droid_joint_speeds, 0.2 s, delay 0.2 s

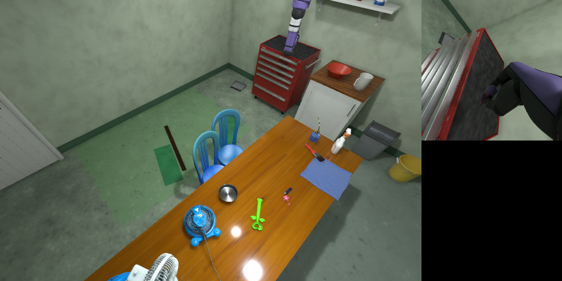R joints -5 2 109 -27 -63 -31, 494 111 1143, 41 -29 -86, 57 82 -1, 3, tips 10 29 121, 17 60 122, 7 33 70, -8 29 64, -17 31 57. Torso joints 578. Base. Camera -2108 -529 2238, 53 38 -76, 58 -82 0

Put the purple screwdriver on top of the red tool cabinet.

[0.01, 0.00, 0.00, -0.01, 0.00, 0.00, 1.00, 0.000, 0.000, 0.000, 0.000, 0.000, 0.000, 0.000, 0.000, 0.000, 0.000, 0.000, 0.000, 0.000, 0.000, 0.000, 0.000, 0.252, -0.064, 0.24]
